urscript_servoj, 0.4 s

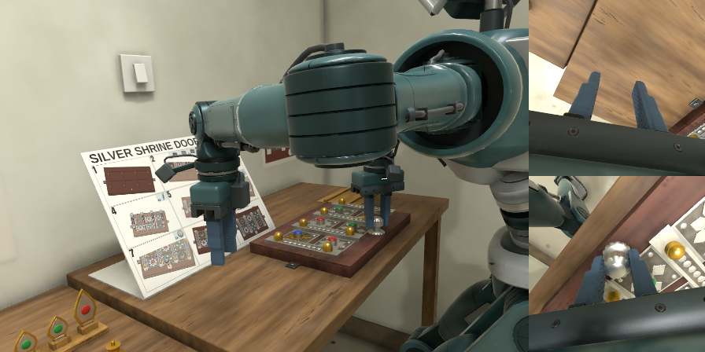R joints 66 14 -89 128 -112 100 146, 236 0 56, 0 0 -100, 56 83 0, 29. L joints 85 92 -90 121 -92 86 -131, 330 410 113, 0 0 -100, 34 -94 0, 40. Torso joints 348. Base. Camera -88 834 359, 60 -77 -21, -80 -60 -5
servoj([1.1585, 0.2380, -1.5618, 2.2311, -1.9473, 1.7403, 2.5488]) # right
rq_move(188) # right
servoj([1.4880, 1.6049, -1.5650, 2.1139, -1.6067, 1.5025, -2.2800]) # left
rq_move(161) # left
set_torso([0.348])
set_base([0.000, 0.000, 0.0000])

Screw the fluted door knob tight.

servoj([1.1602, 0.2375, -1.5586, 2.2291, -1.9443, 1.7415, 2.5467]) # right
rq_move(165) # right
